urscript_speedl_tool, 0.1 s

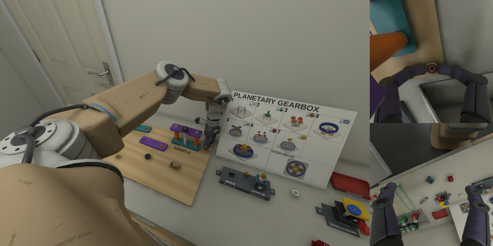R 387 239 -50, 0 100 0, -67 0 75, 126, tips 0 -74 146, 0 74 147. L 118 539 491, 0 100 0, 55 0 83, 16, tips 0 17 130, 0 -15 130. Base. Head 48 39. Camera 547, 0 63 78, 100 0 0

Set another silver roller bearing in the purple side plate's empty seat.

speedl(in_tool([0.000, 0.000, 0.000, 0.00, 0.00, 0.00]), a=5) # right
rq_move(0) # right
set_thumb([0.000, 0.000, 0.000]) # right
set_index([0.000, 0.000, 0.000]) # right
speedl(in_tool([0.001, 0.003, -0.039, 0.00, 0.00, 0.00]), a=5) # left
rq_move(254) # left
set_thumb([0.000, 0.000, 0.000]) # left
set_index([0.000, 0.000, 0.000]) # left
set_base([0.000, 0.000, 0.00])
set_head([0.00, 0.00])
